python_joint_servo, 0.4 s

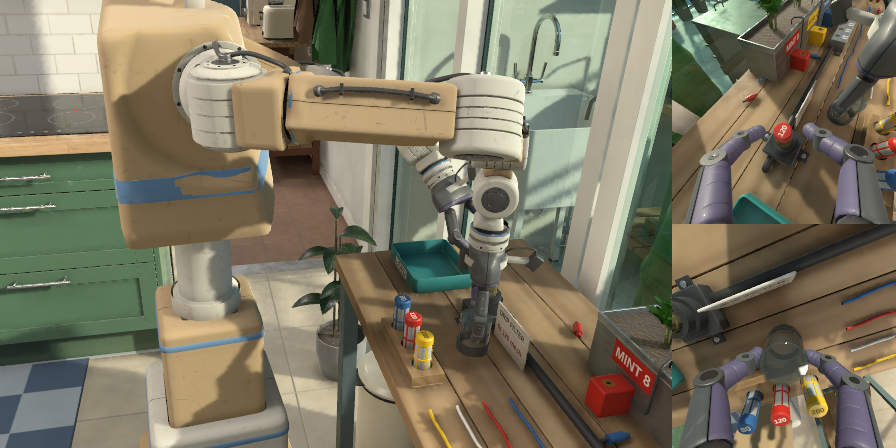R joints 93 30 -117 89 -64 3 -94, 412 -269 80, -1 0 -100, -45 -89 0, 44, tips 0 -30 146, 0 30 146. L joints 63 -4 -73 59 -39 -17 151, 492 -147 142, 32 -68 -66, -91 -42 0, 43, tips 0 30 146, 0 -30 147. Torso joints 640. Base. Camera -77 -1015 671, 28 86 -44, 95 -30 2
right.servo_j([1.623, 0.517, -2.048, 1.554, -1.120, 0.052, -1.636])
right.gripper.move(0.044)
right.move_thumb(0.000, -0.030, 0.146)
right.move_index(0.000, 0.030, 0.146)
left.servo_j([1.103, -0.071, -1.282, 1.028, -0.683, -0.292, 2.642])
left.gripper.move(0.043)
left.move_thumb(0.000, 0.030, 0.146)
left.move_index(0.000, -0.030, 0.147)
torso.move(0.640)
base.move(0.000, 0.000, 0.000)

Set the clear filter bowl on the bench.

right.servo_j([1.543, 0.504, -2.056, 1.492, -1.063, 0.009, -1.610])
right.gripper.move(0.029)
right.move_thumb(0.000, -0.003, 0.136)
right.move_index(0.000, -0.009, 0.130)
left.servo_j([1.102, -0.071, -1.284, 1.031, -0.679, -0.296, 2.643])
left.gripper.move(0.044)
left.move_thumb(0.000, 0.031, 0.146)
